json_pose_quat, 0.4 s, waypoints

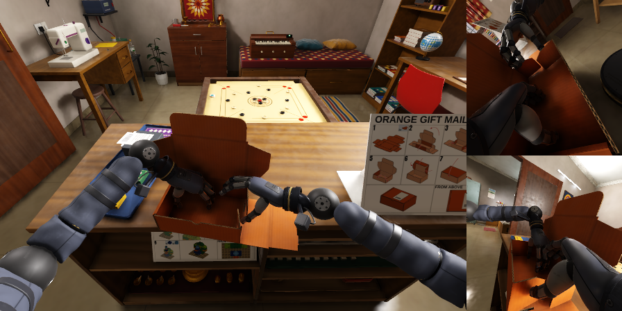R 489 -3 82, 0 71 -71, 58 58 57, 78, tips 15 1 125, 21 94 126, 4 94 125, -13 94 122, -27 95 107. L 540 121 16, 1 -1 -100, 0 100 -1, 74, tips 15 -1 124, 21 -91 125, 4 -90 125, -12 -92 122, -27 -91 108. Base. Head 0 40. Camera 132 0 556, 77 0 -64, 0 -100 0
{"right": {"position": [0.489, -0.003, 0.082], "rotation": [0.118, -0.282, -0.880, -0.364], "gripper": 0.078, "thumb": [0.015, 0.001, 0.125], "index": [0.021, 0.094, 0.126], "middle": [0.004, 0.094, 0.125], "ring": [-0.013, 0.094, 0.122], "little": [-0.027, 0.095, 0.107]}, "left": {"position": [0.540, 0.121, 0.016], "rotation": [0.006, 0.000, 1.000, -0.005], "gripper": 0.074, "thumb": [0.015, -0.001, 0.124], "index": [0.021, -0.091, 0.125], "middle": [0.004, -0.090, 0.125], "ring": [-0.012, -0.092, 0.122], "little": [-0.027, -0.091, 0.108]}, "base": [0.000, 0.000, 0.000], "head": [0.001, 0.698]}

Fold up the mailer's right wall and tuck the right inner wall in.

{"right": {"position": [0.454, -0.074, 0.085], "rotation": [0.112, -0.333, -0.841, -0.412], "gripper": 0.092, "thumb": [0.015, -0.007, 0.125], "index": [0.021, 0.101, 0.126], "middle": [0.004, 0.101, 0.125], "ring": [-0.013, 0.102, 0.122], "little": [-0.028, 0.100, 0.105]}, "left": {"position": [0.540, 0.123, 0.003], "rotation": [0.000, -0.010, 1.000, 0.000], "gripper": 0.073, "thumb": [0.015, -0.003, 0.125], "middle": [0.004, -0.090, 0.126], "little": [-0.028, -0.093, 0.108]}, "head": [-0.009, 0.698]}
